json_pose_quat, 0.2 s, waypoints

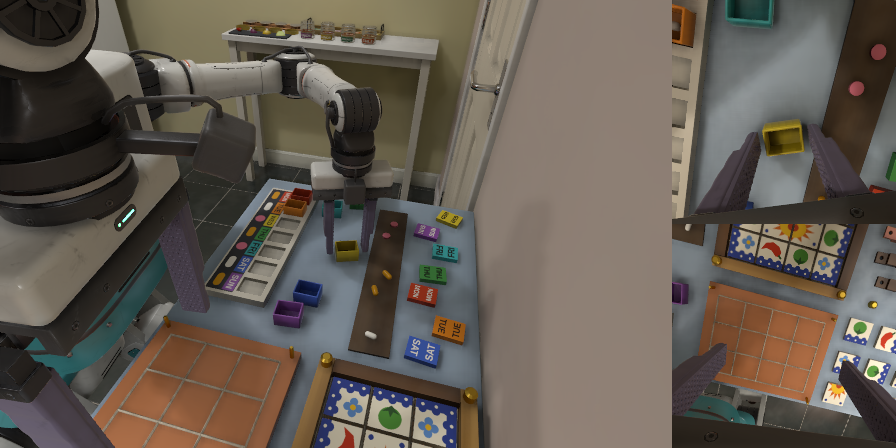R 318 -209 224, 0 0 -100, 0 -100 0, 128. L 432 184 29, 0 0 -100, 97 26 0, 55. Base. Camera 474 -357 504, -9 78 -62, 99 14 3
{"right": {"position": [0.318, -0.209, 0.224], "rotation": [0.000, -1.000, 0.000, 0.000], "gripper": 0.128}, "left": {"position": [0.432, 0.184, 0.029], "rotation": [0.001, 0.610, 0.792, -0.002], "gripper": 0.055}, "base": [0.000, 0.000, 0.000]}

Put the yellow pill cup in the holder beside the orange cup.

{"right": {"position": [0.318, -0.209, 0.223]}, "left": {"rotation": [-0.001, 0.608, 0.794, -0.003], "gripper": 0.038}}
